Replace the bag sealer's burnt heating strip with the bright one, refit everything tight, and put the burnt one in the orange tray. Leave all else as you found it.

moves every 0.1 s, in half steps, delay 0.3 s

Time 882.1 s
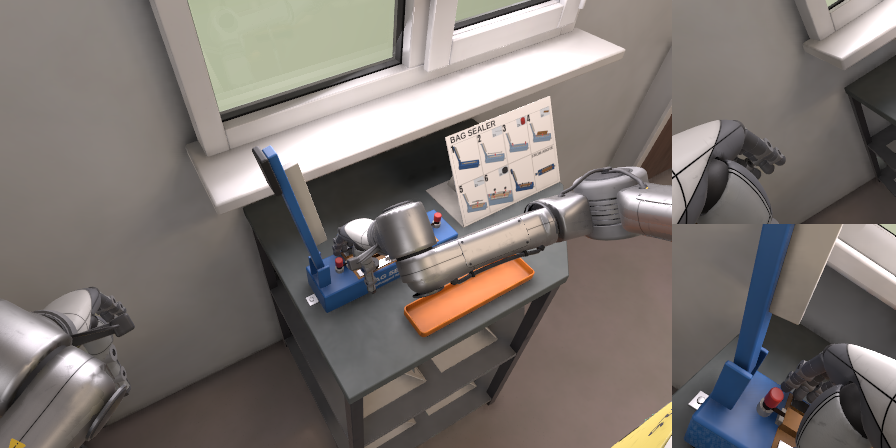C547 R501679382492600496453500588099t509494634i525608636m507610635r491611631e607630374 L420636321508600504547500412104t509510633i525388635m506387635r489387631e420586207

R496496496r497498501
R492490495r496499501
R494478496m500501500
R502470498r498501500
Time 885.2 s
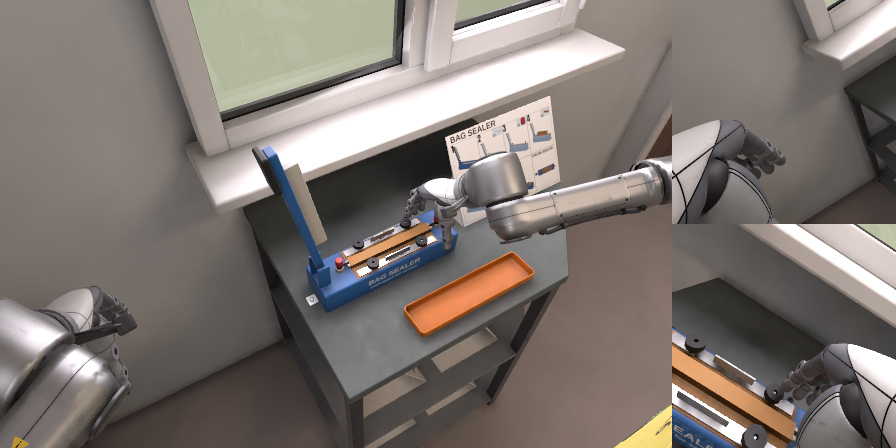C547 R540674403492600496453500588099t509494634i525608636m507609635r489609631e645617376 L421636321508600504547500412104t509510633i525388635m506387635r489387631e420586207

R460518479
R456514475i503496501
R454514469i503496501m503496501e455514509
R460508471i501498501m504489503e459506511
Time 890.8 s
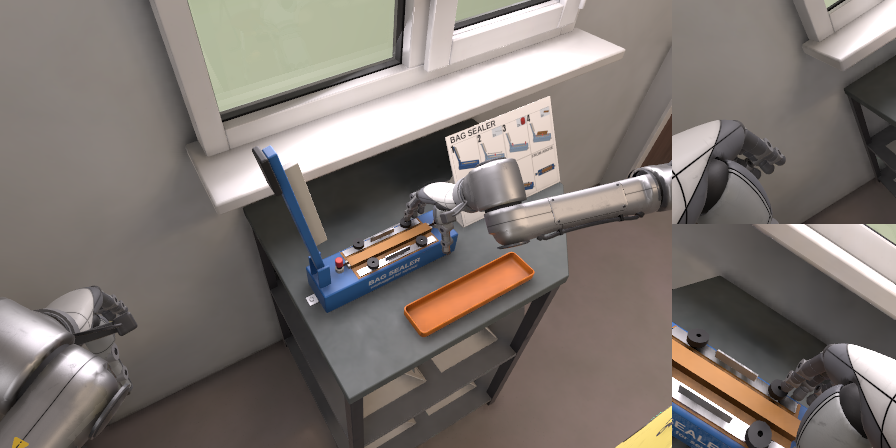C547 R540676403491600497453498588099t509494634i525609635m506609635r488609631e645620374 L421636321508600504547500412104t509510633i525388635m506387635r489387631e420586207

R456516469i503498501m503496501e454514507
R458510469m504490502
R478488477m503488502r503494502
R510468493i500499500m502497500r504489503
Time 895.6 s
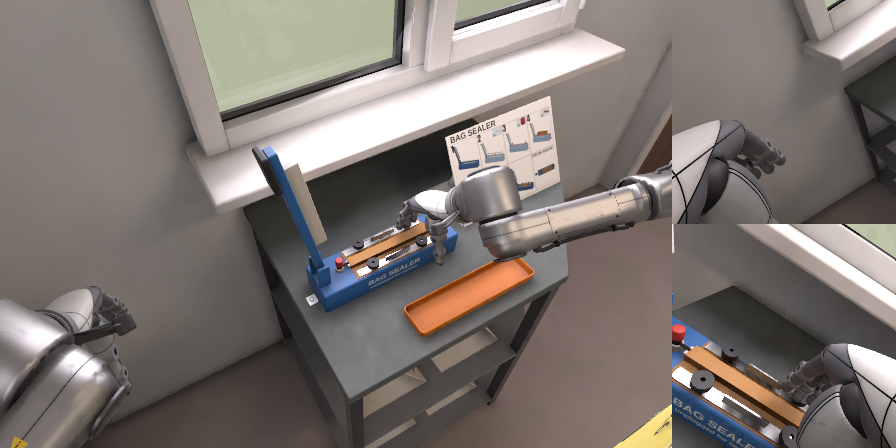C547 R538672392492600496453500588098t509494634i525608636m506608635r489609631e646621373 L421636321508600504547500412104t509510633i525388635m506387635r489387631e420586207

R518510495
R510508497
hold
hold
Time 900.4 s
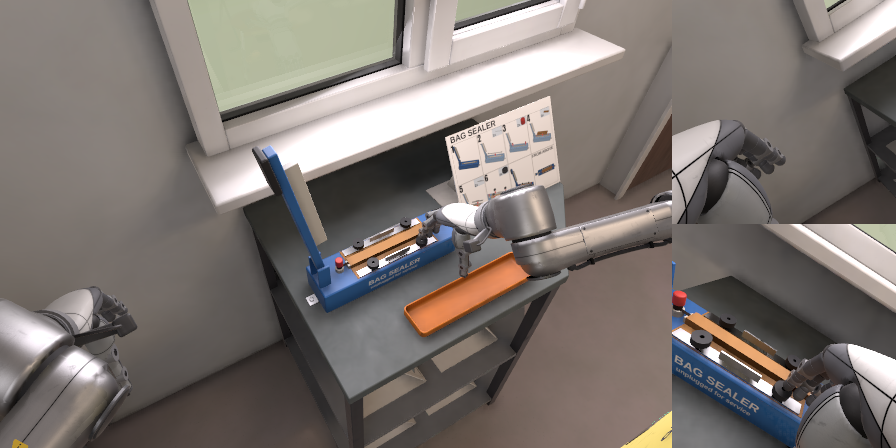C547 R544677389490600499454497589101t509494634i522611634m503610635r489609631e651625368 L421636321508600504547500412104t509510633i525388635m506387635r489387631e419586207

R456510469m504490502
R478488477i500500499m504489502r503494502e475496512
R505470492m502496500r504490503e503476516
R551472518m501500500r502489503e547458509
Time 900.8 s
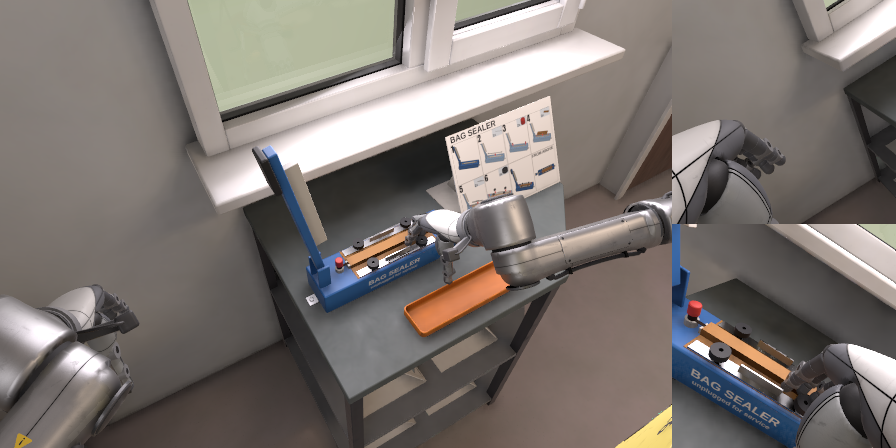C547 R537679385491600498454498589100t509494634i525609636m505611635r485618629e642630368 L421636322508600504547500412104t509510633i525388635m506387635r489387631e419586207

R579486539m499502500r500496501e576452499
R562496532r500501500
hold
hold
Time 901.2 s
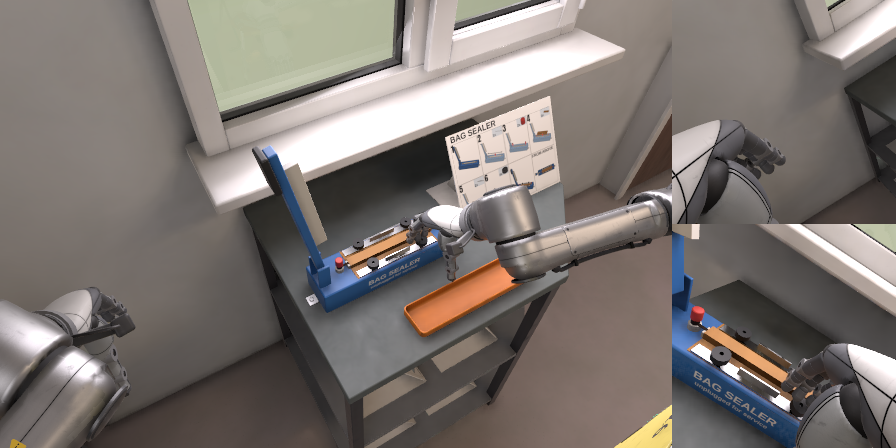C547 R544674388492600496453499588098t509494634i525608635m507608635r489607632e650623370 L421636321508600504547500412104t509510633i525388635m506387635r489387631e420586207

hold
R502516500
R500532498
R487526491
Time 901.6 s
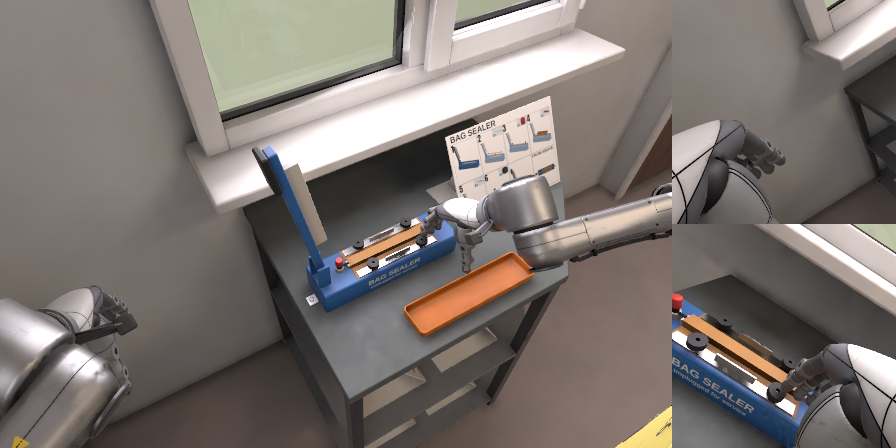C547 R547674390492600496453500588099t509494634i525608635m506609635r489609632e653621369 L421636321508600504547500412104t509510633i525388635m506387635r489387631e420586207

R473520482i500500501
R462516479i500497502
R456514475i502496502
R454514469i502496501m503496500e449518510
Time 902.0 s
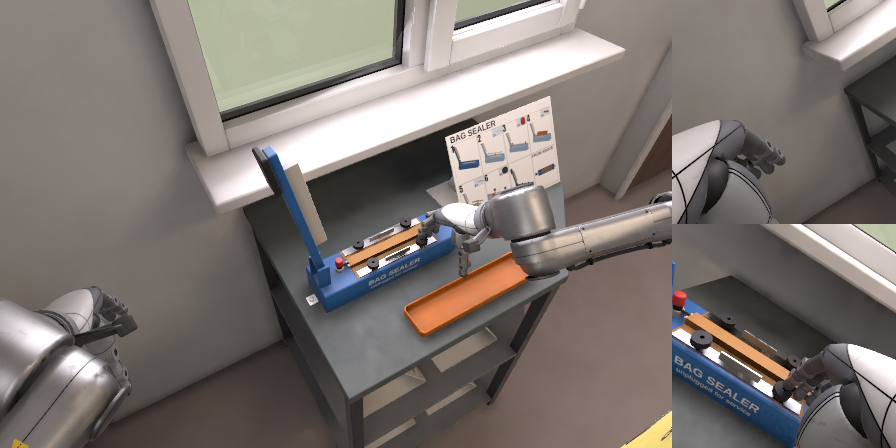C547 R545677389491600498453497588101t509494634i523612634m505609635r489609632e651625368 L421636321508600504547500412104t509510633i525388635m506387635r489387631e420586207

R458508471m504489502
R478488477i500500499m504489502
R505470492m502496501r504490502
R551472516m501501500r504488502
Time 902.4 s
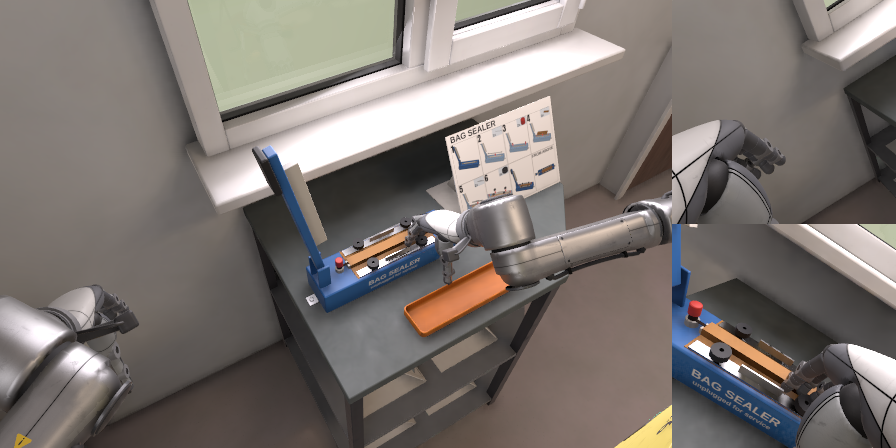C547 R536678385492600498454498589098t509494634i525608636m505608635r484617629e642630369 L421636322508600504547500412104t509510633i525388635m506387635r489387631e420586207

R581490538i500501500r501495501
R562516532m499502500r500501500e556470492
R523530512
R485524493r499502500
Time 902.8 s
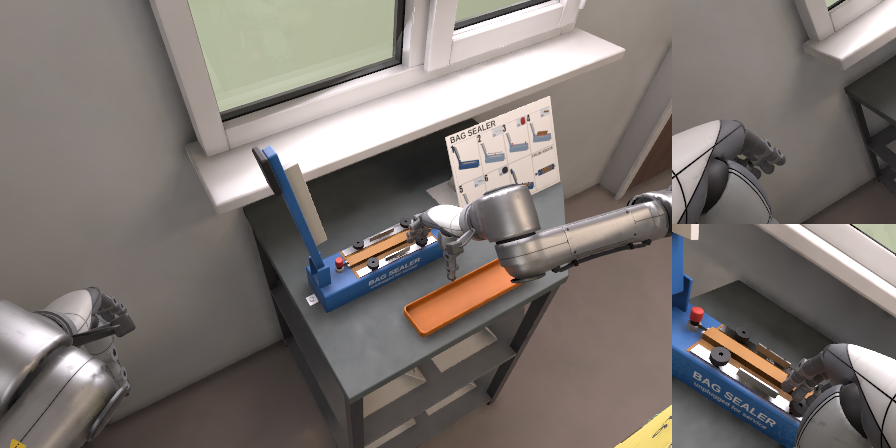C547 R544674388492600496453499588098t509494634i525608635m507608635r490606631e650624369 L421636321508600504547500412104t509510633i525388635m506387635r489387631e420586207

R469520482
R460516479r500501500
R458514473i502497501
R454514469i503498501m503496501
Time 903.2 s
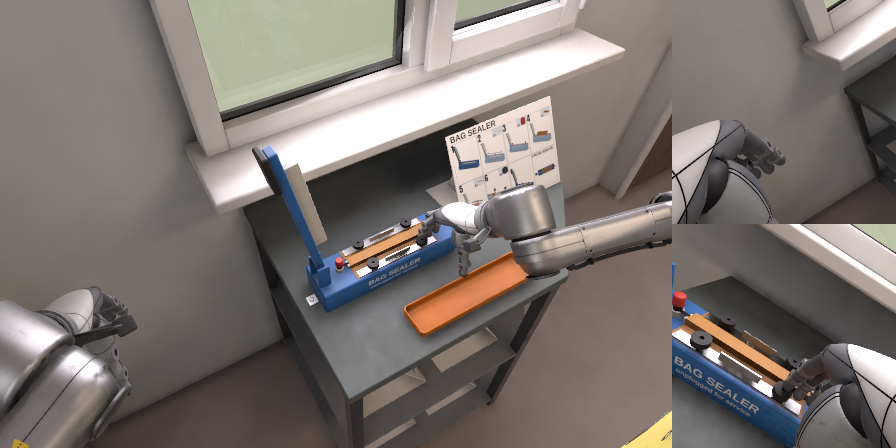C547 R545677389491600499453497588101t509494634i523611634m504610635r489609631e651625368 L421636321508600504547500412104t509510633i525388635m506387635r489387631e419586207

R454512469i502499501m506489502
R464502470m504488502r503494501e461508509
R478492477m501496500r504490502
R495482490i500499500m500499500r503490502
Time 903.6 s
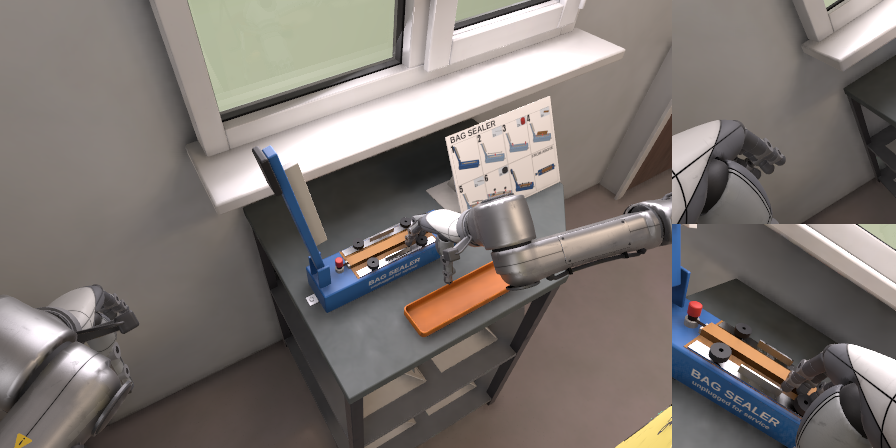C547 R535679385492600498454498589099t509494634i525609635m507608635r485617629e642631368 L421636322508600504547500412104t509510633i525388635m506387635r489387631e420586207

R510474499i499499500m499499500r501497501
R531476514r500501500
R550488525
R560496530m500501500r499502500
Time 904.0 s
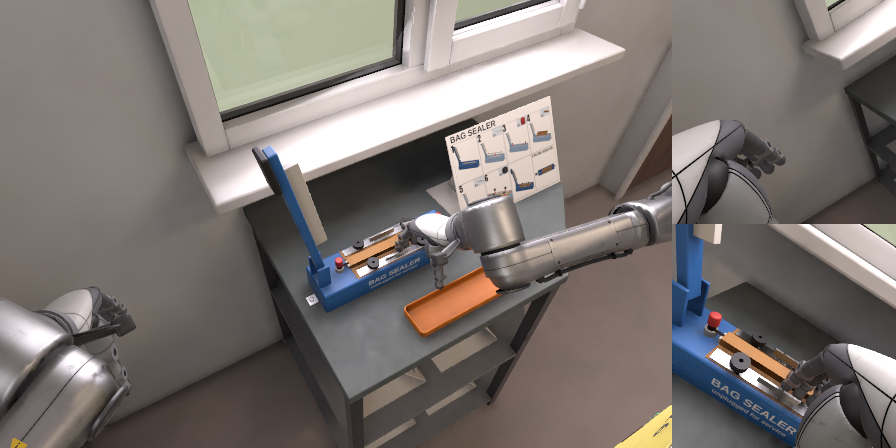C547 R535675383492600496453499588098t509494634i525608636m507608635r490607632e640629370 L421636321508600504547500412104t509510633i525388635m506387635r489387631e420586207

R562502530e558466496
R542518521e536482493
R514532505e507506491
R485524491
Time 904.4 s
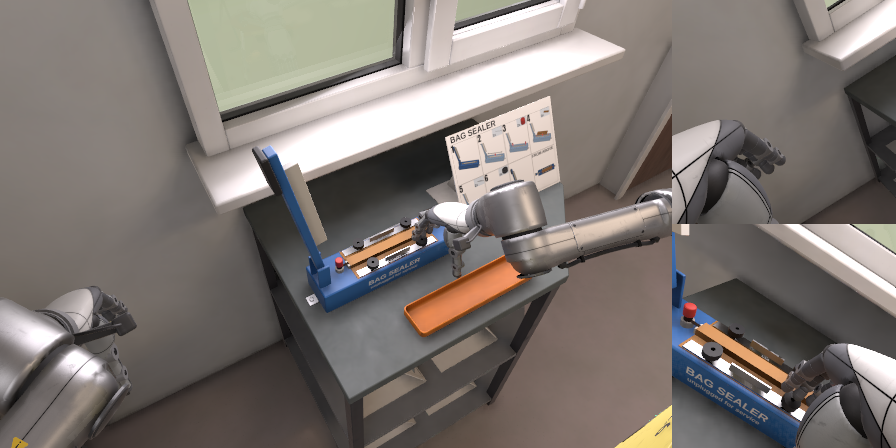C547 R545674389492600496453500588098t509494634i525608636m507609635r489609631e651623369 L421636321508600504547500412104t509510633i525388635m506387635r489387631e420586207

R471520482i501501500
R460518479i502498501
R456514475i503496501
R452514469i504495501m503497501
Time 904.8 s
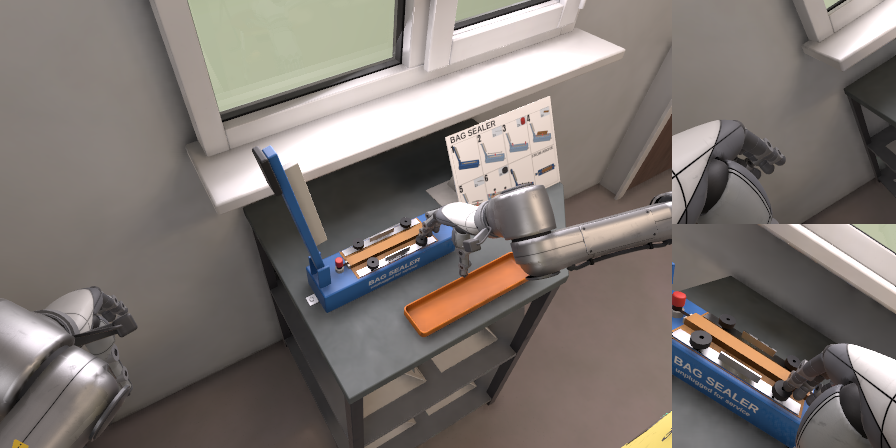C547 R544677389491600499454497589101t509494634i522612634m503610635r489609632e651625368 L421636321508600504547500412104t509510633i525388635m506387635r489387631e420586207

R458508471m504489502
R476502476i500500501m502491501
Ri499500500m501499500r502491502
Rr500492501
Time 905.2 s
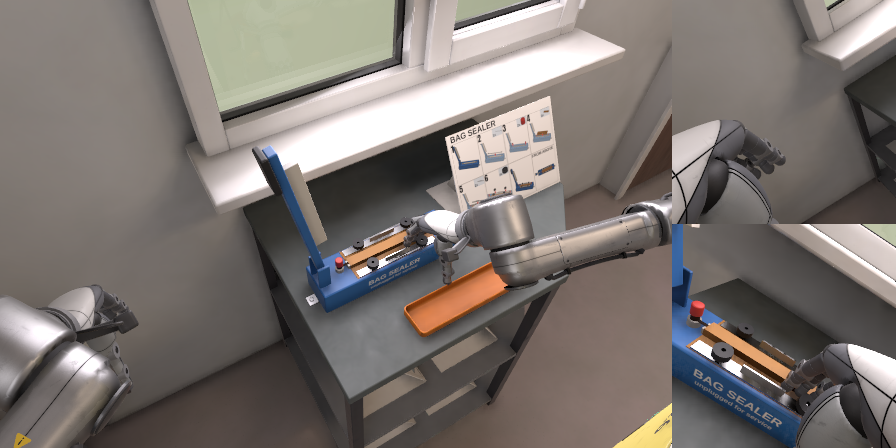C547 R535679384492600497453499588099t509494634i526609635m506608635r488616630e642631368 L420636321508600504547500412104t509510633i525388635m506387635r489387631e419586207

Rr499493501
R502502496i500500499m500498500r499494501
Ri500501499r498495501
R500500494i500501498m500498500
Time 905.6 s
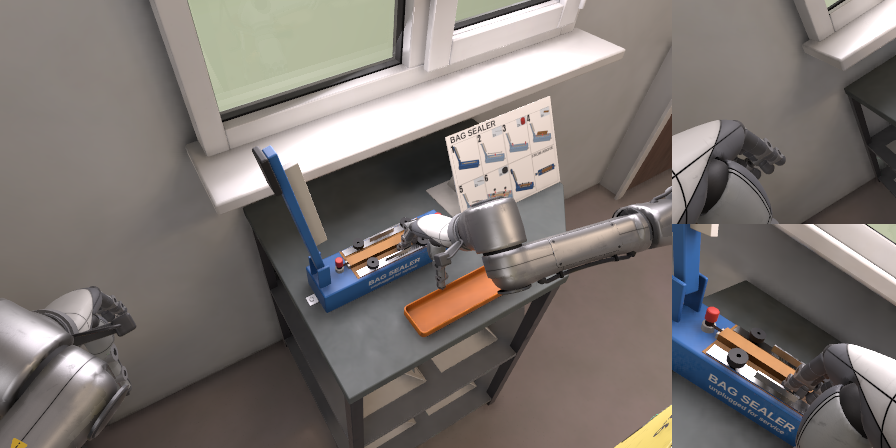C547 R535678384492600497452499588100t509494634i525610636m507610635r490610631e641631368 L421636321508600504547500412104t509510633i525388635m506387635r489387631e420586207

R493498490r497497501
R491488491i500499498r497499501e483496509
R493474492m500496501
R498470496i500499500r500503499
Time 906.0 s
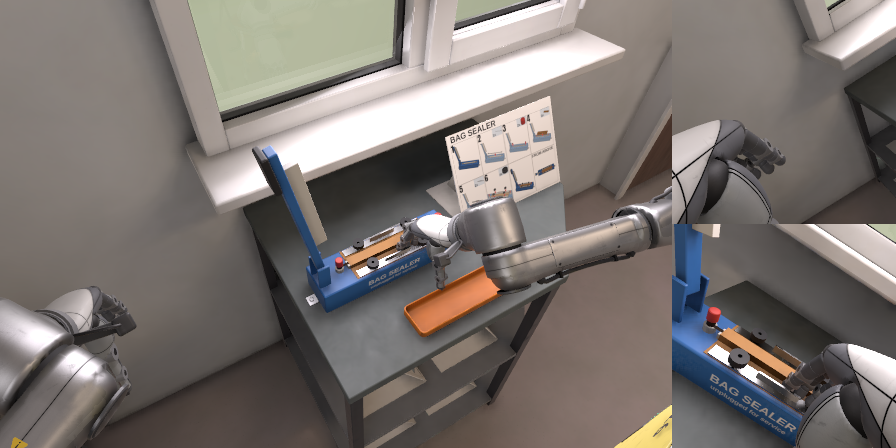C547 R534678383492600496452499588100t509494634i525611634m506610635r489605632e640631368 L421636321508600504547500412104t509510633i525388635m506387635r489387631e420586207

R500474498i500499502r501504499
R502482500m500501500
hold
hold
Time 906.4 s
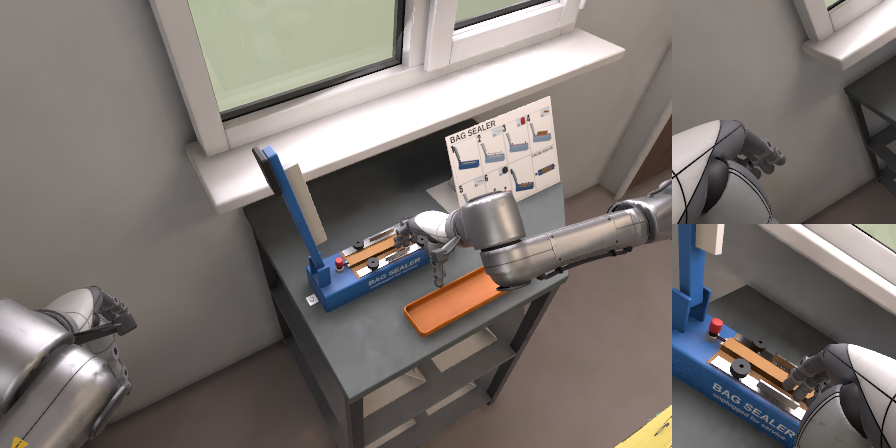C547 R533674382492600496453500588098t509494634i525610634m507607636r488608631e638630370 L421636321508600504547500412104t509510633i525388635m506387635r489387631e420586207

Rm500501500
Rm500499500
Rt500499500i498501500m499482497r500490501
Rt500497500i495502500m499452479r499457491
Rt500497500i493503499m500448459r500439466
Rt500498499i494502499m501463455r501450448
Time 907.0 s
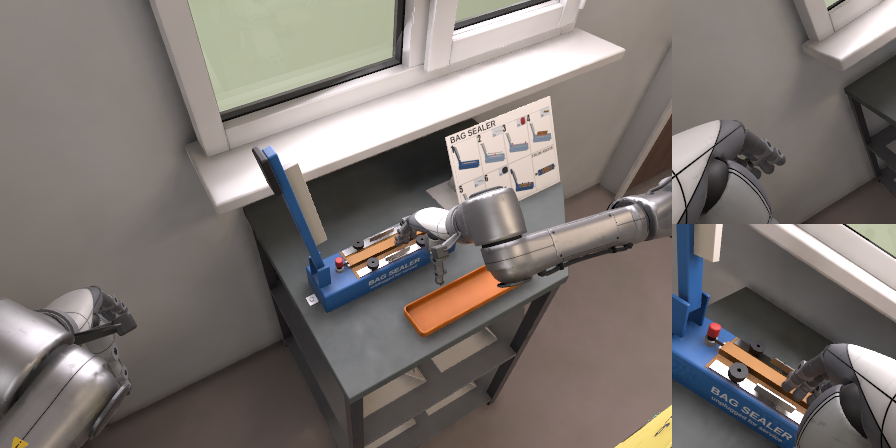C547 R533673382492600496453500588096t509493634i524609635m506603635r488607632e638629371 L421636321508600504547500412104t509510633i525388635m506387635r489387631e420586207

Rt500499500m501486471r502479453
hold
Rm500499493r500501491
Rt500501500i500499500r500501497
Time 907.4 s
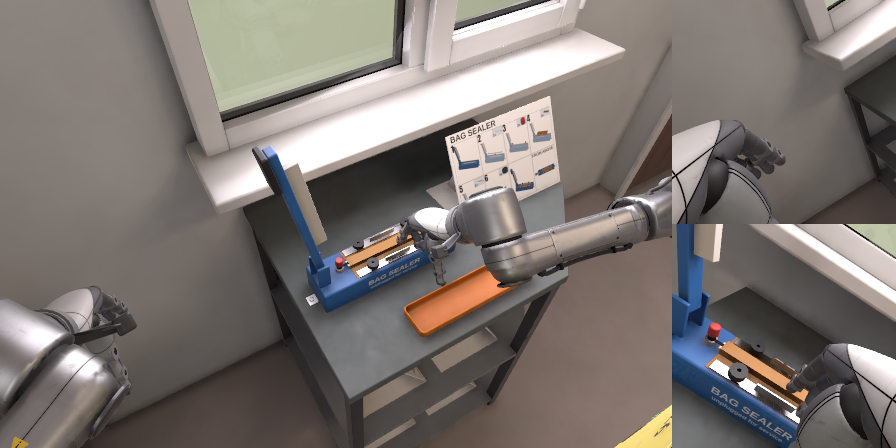C547 R533673382492600496453500588073t509491633i517612634m506549591r489543588e638629371 L421636321508600504547500412104t509510633i525388635m506387635r489387631e420586207

R502498500500498500500t501504501i500496501
R502494500500494500500t501508501i500493501r500500499
R502492504502488500500t502510501i500491501
R505490508502480500500t502510500i500490500
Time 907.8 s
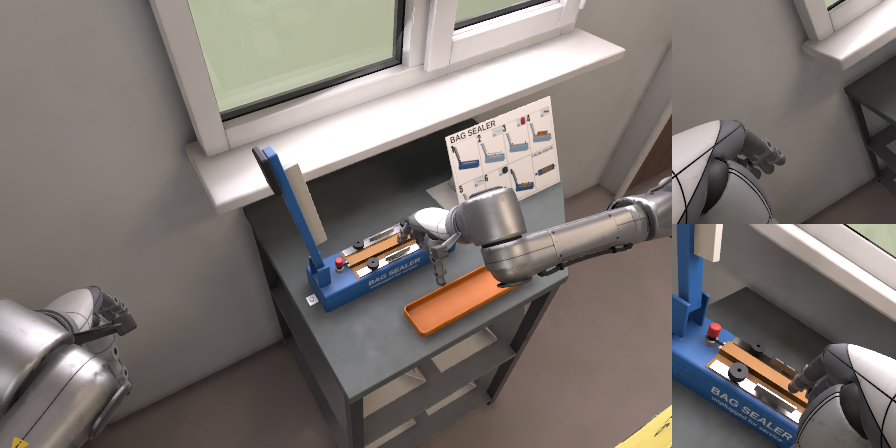C547 R533673382492600496452500588072t509491633i516611634m506547581r489544572e638629371 L421636321508600504547500412104t509510633i525388635m506387635r489387631e420586207

R507490514502472500500t502509500i500490500
R507490518502466500500t502509500i500490500
R508492524502460498500t502510500i500490500
R508494526502456498500t502510500i500490500e526440524
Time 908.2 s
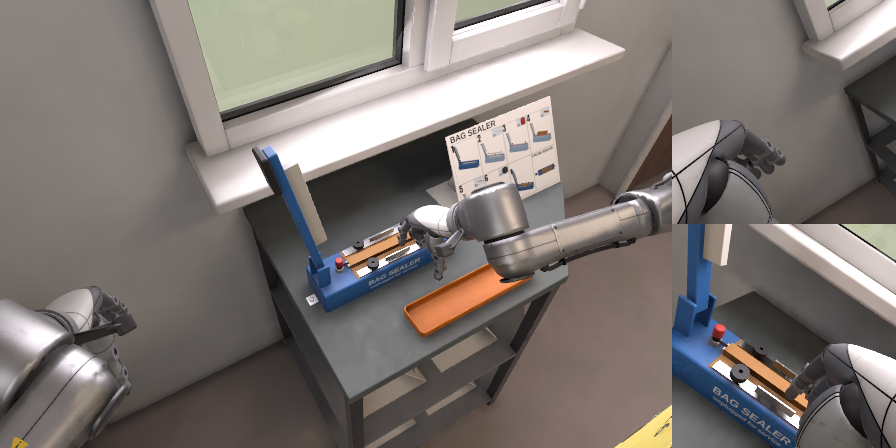C547 R533671384493600496441499580052t511504634i516598635m506547580r489544571e641625373 L421636321508600504547500412104t509510633i525388635m506387635r489387631e420586207

R510496527502456500500t502509500i500490500e522438525
R510498527502456500500t502509500i500490500
R510498525504456500500t501508500i500495500
R510498527504454500500t501507500i500495500
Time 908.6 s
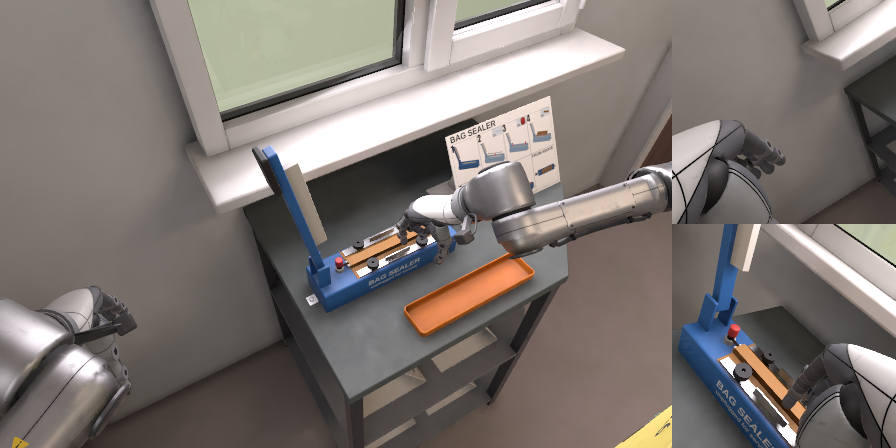C547 R534670388496600496421499562035t513515634i516586636m506547580r489544571e646613377 L421636321508600504547500412104t509510633i525388635m506387635r489387631e420586207

R508498526502456500500t499501499i500493499
R508498524502458498500t501517495i502477494m500500497r500500498
R508500522502464498500t500501500i499499500m500501500r501500500
R507502518502468500500t500505500i500497500m500501500r501500500
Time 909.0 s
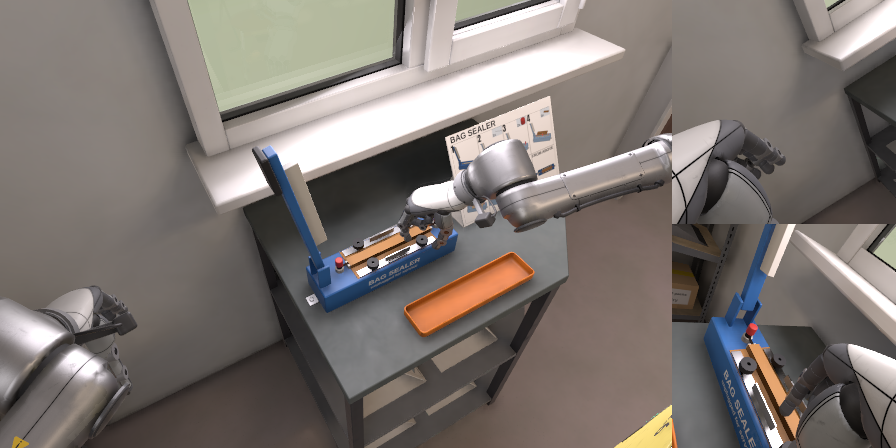C547 R536670394498600498406499533022t514524634i517578636m506547580r489544571e648601382 L421636321508600504547500412104t509510633i525388635m506387635r489387631e420586207

R507502514502474500500t499493502i499510502m500500502r500500501
R505502510500480498500
R504504506500484498500i499505501
R502504504502488500500
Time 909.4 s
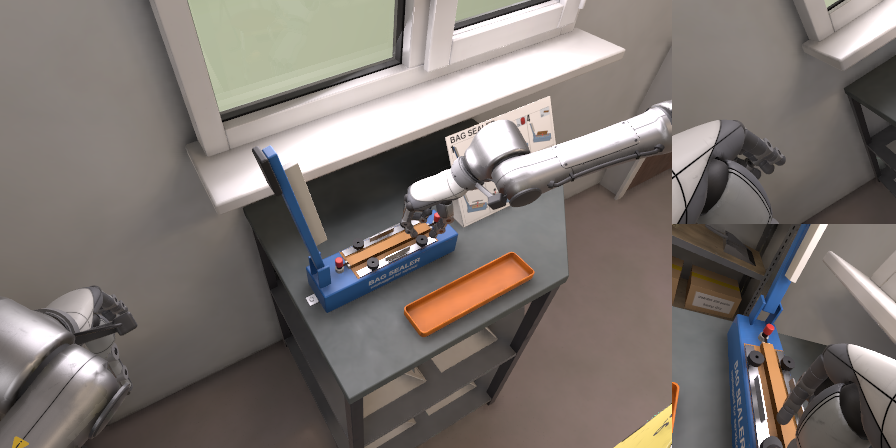C547 R537671399499600499400499506013t515530633i517570634m507547580r490544571e645592386 L421636321508600504547500412104t509510633i525388635m506387635r489387631e420586207

R502502502502490500500
R502502500500492500500e486486507
R502502500500494500500
R502500500500496500500
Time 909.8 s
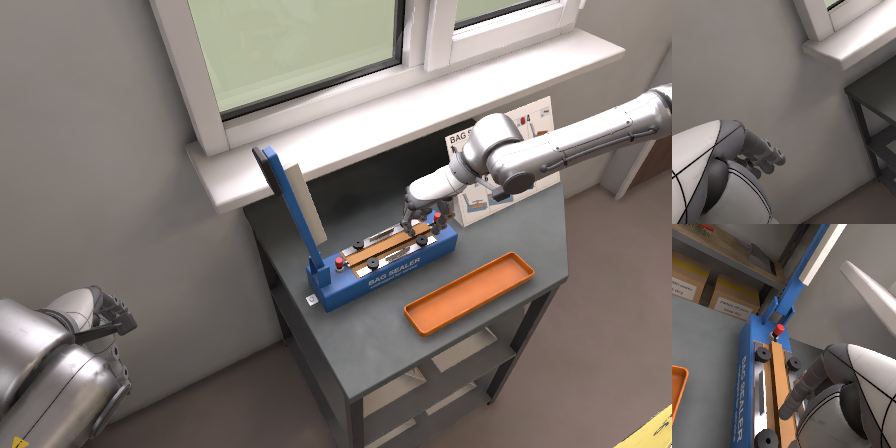C547 R538672400500600500400500497019t515526634i516575635m507547580r489544571e643588387 L421636321508600504547500412104t509510633i525388635m506387635r489387631e420586207

hold
hold
R502502498
R502512498
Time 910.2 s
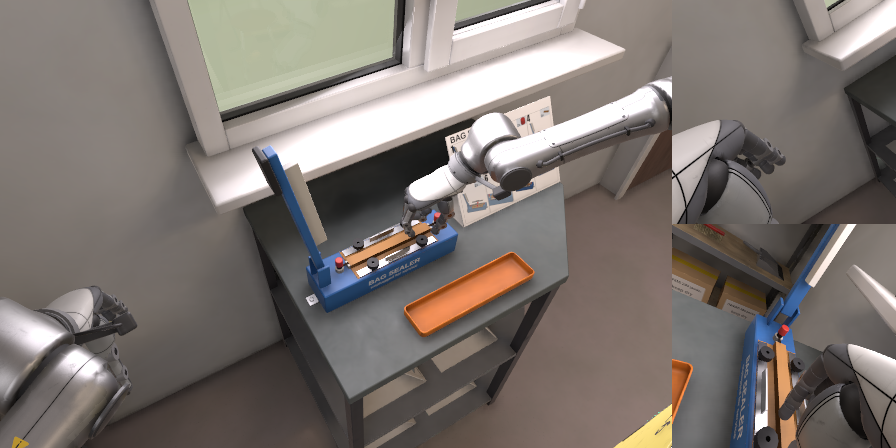C547 R538672400500600500400500493019t514526634i516575635m507547580r489544571e642586388 L421636321508600504547500412104t509510633i525388635m506387635r489387631e420586207

R502520496
R502524498
R502520498502500500500
R502514498
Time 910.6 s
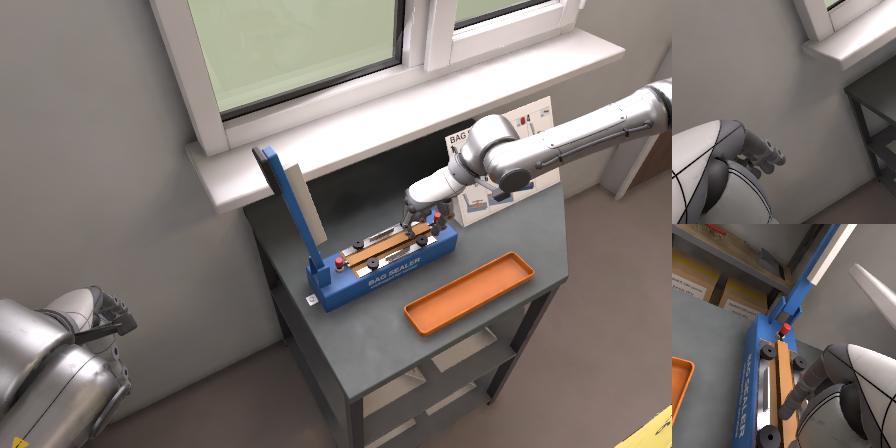C547 R538675400500600499400500493019t514526634i516575635m507547580r489544571e641588388 L421636321508600504547500412104t509510633i525388635m506387635r489387631e420586207

R502508498
hold
hold
hold
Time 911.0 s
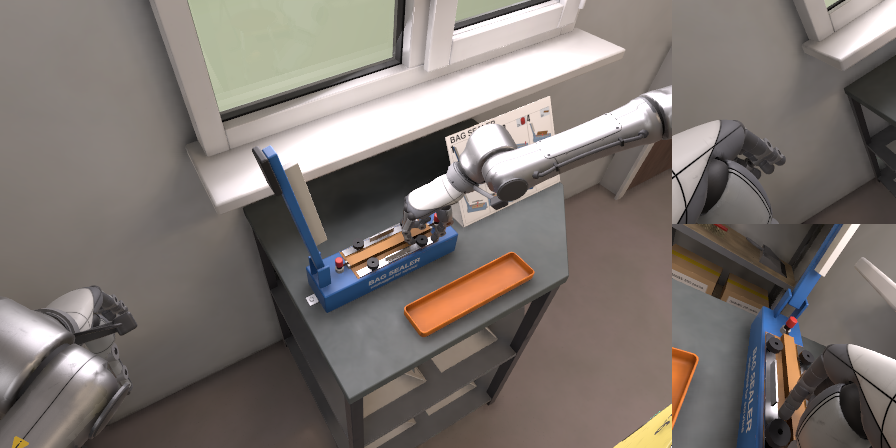C547 R538678400500600500400500493019t514526634i516575635m507547580r489544571e641591387 L421636321508600504547500412104t509510633i525388635m506387635r489387631e420586207

Rt500503500i500496500
Rt501505500i500495500
Ri500495500
Rt500504500i500495500
Rt501503501i500499500
Rt500503500
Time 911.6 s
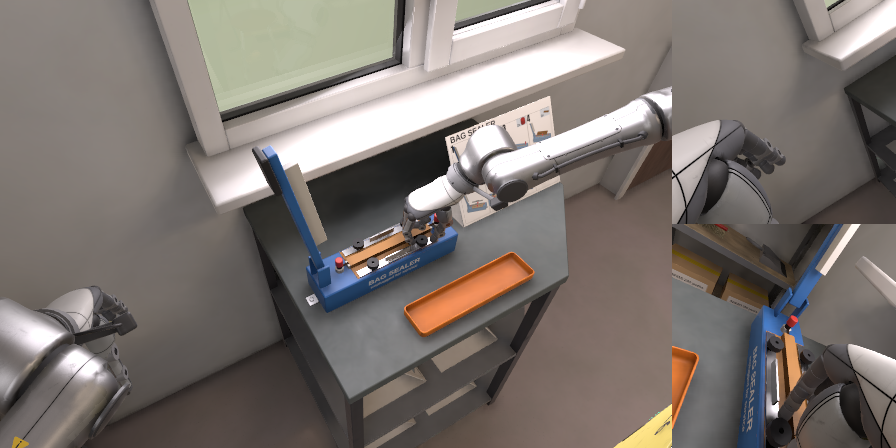C547 R538678400500600500400500493014t515529634i516572636m507547580r489544571e641591387 L421636321508600504547500412104t509510633i525388635m506387635r489387631e420586207

Rt501504500
Rt500503499i500494499
Rt500508498i501488497m500500497r500500498
Rt501512496i502483495r500500497
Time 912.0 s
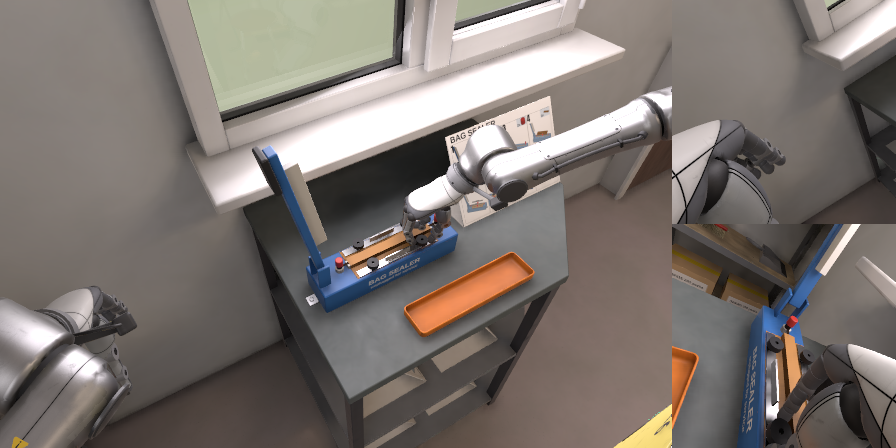C547 R538678400500600500400500493010t516533634i516571636m507547580r489544571e641591387 L421636321508600504547500412104t509510633i525388635m506387635r489387631e420586207

R500498500500488500500t501513496m500500496r500500497
R498498500500470500500t501514496m500500497r500500497
R498498502500458500500t501513496m500500497r500500497
R498496500500454498500t501514496m500500497r500500497
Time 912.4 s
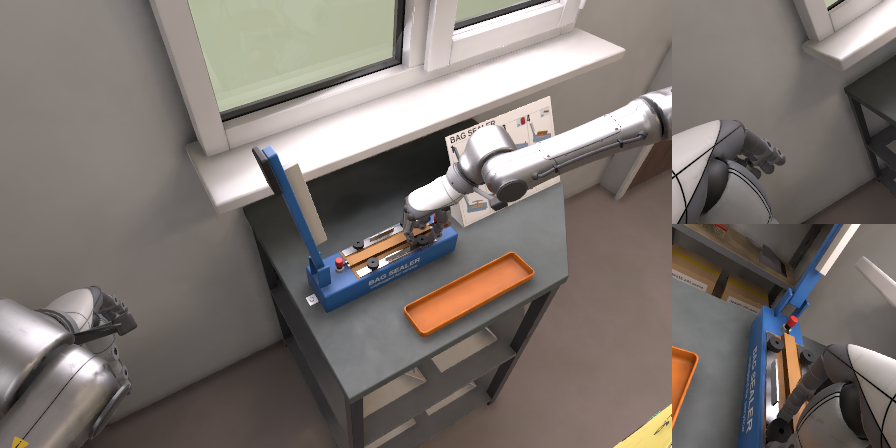C547 R538679400500600500401500490008t516534634i516569635m507547577r489544568e640590388 L421636321508600504547500412104t509510633i525388635m506387635r489387631e420586207

R500496500500452500500t501514496m500500497r500501497
R500496500500450500500t501514496m500500497r500501497
R500496498500450500500t501514496m500500497r500501497
R500496498498452500500t501514496m500500497r500501497
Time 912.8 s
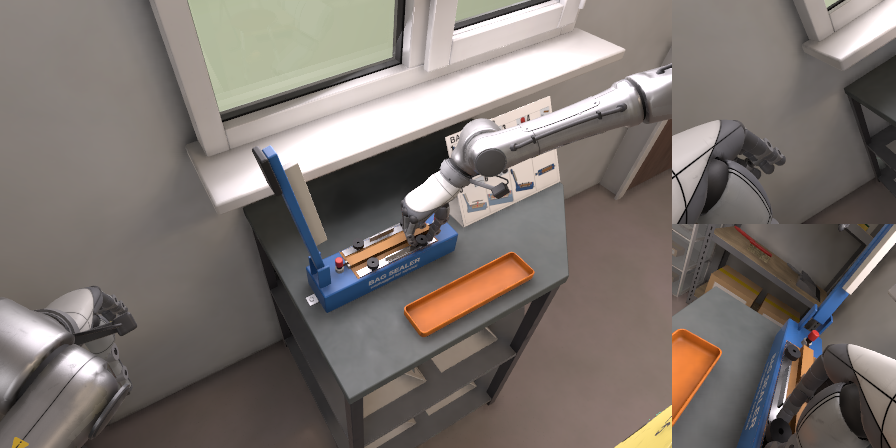C547 R537679400500600500409500459008t516533634i516568635m507547573r489544564e633587390 L421636321508600504547500412104t509510633i525388635m506387635r489387631e420586207

R500494498498462500500t501514496m500500497
R500490498t501514496m500501498r500501499
R500482500t501514496m500501498
R502476500t501514496m500501499
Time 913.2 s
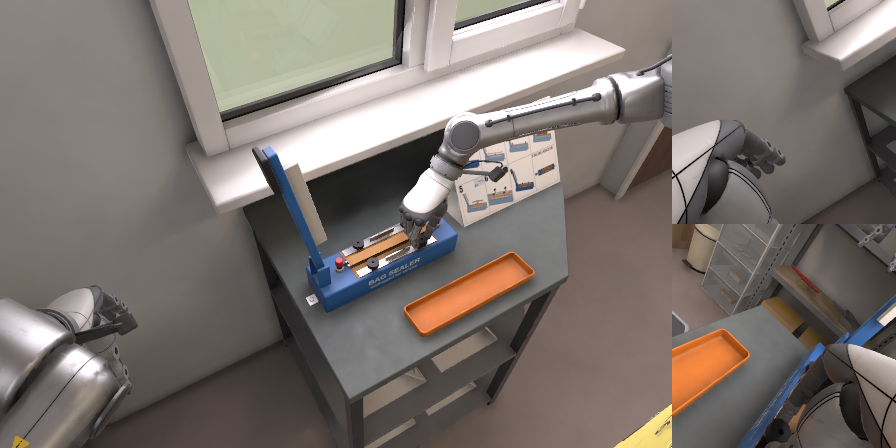C547 R537678400499600500427499432008t516533634i516568635m507547570r489545561e627591391 L421636321508600504547500412104t509510633i525388635m506387635r489387631e420586207

R497476490t501515496r500501500
R490482477500504498500t501515496e494482504
R481494461500510498500t501515496
R472508444500514500500t501515496
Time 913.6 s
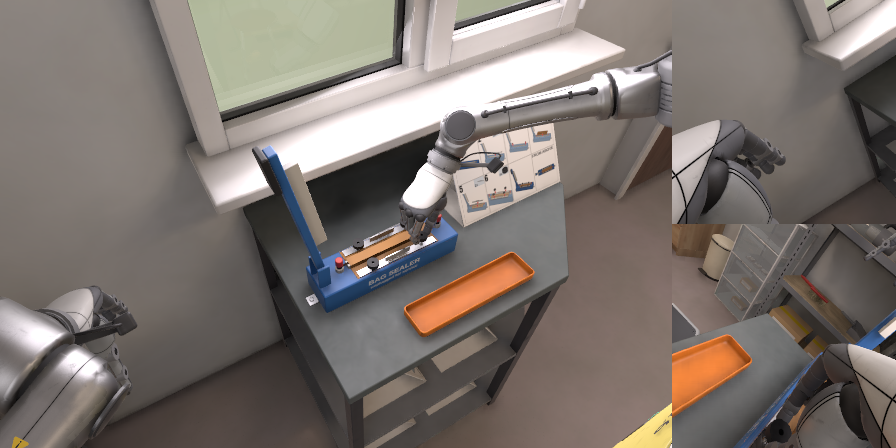C547 R537674399499600500428499430009t516533634i516568635m507548568r489546560e627589391 L421636321508600504547500412104t509510633i525388635m506387635r489387631e420586207

R467520428500516502500t501515496
R462526418502520500500t501515496
R460528413502520500500t501515496
R455528409500520502500t501515496
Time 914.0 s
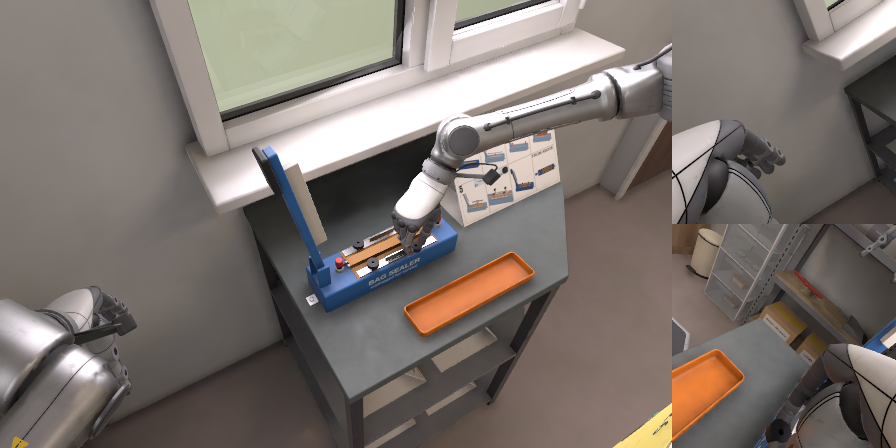C547 R530676387500600500421500438009t516533634i516568635m507548568r489547560e626588392 L421636321508600504547500412104t509510633i525388635m506387635r489387631e420586207

R457528409500520502500t501515495
R457528409500520502500t501515495
R458528411500520502500t501515495
R458530413500520502500t501514496
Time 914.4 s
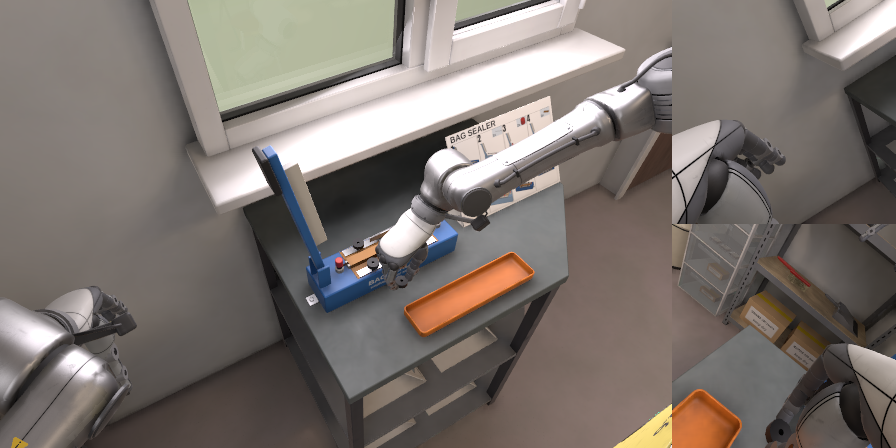C547 R521682368501600500413501451009t516533634i516568635m507548568r489547560e621593391 L421636321508600504547500412104t509510633i525388635m506387635r489387631e420586207

R462528420500518502500t500514496
R467526434500516504500t500514496
R476524450500514502500t500515496
R486524467502510502500t500515496
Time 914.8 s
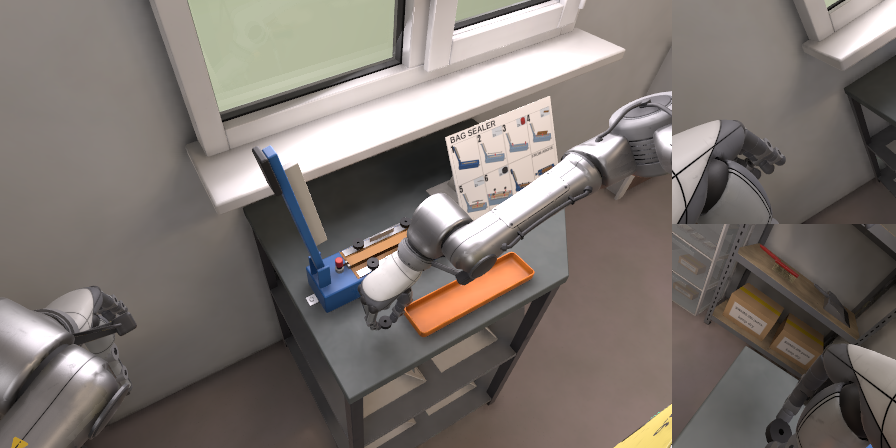C547 R512688351501600499407501463009t516533634i516568635m507548568r489547560e617612385 L421636321508600504547500412104t509510633i525388635m506387635r489387631e420586207

R493524480502506502500t500515496
R499520492t501515496
R502514498t500515496
R502506500t500515495
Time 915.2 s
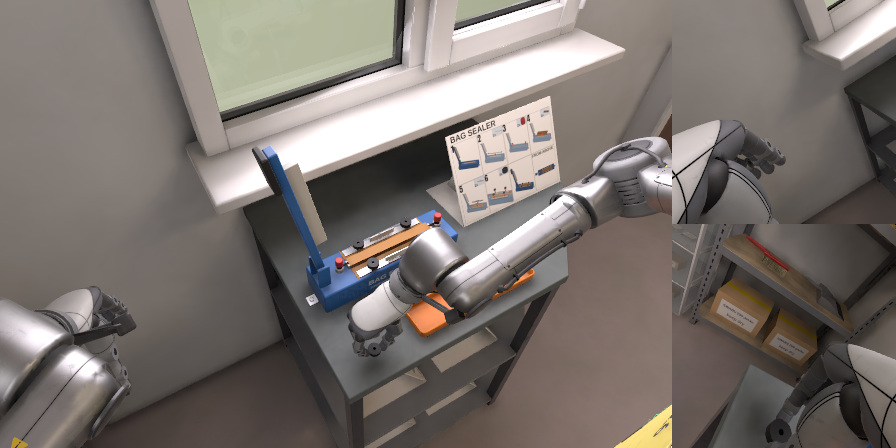C547 R509693344500600500405500469009t516533634i516568635m507548568r489547560e614624379 L421636321508600504547500412104t509510633i525388635m506387635r489387631e420586207

Rt500515495
Rt501515495
Rt500515496
Rt500507498i501493498
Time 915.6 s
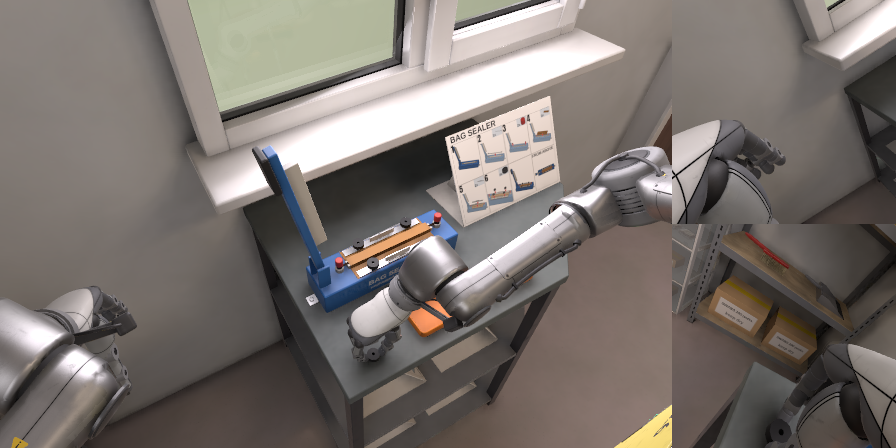C547 R509695344500600500405500469009t516533634i516568635m507548568r489547560e615625378 L421636321508600504547500412104t509510633i525388635m506387635r489387631e420586207

Rt500500501i500499500
Rt500499500i500501500
Ri500501500
Rt500500499i500501499
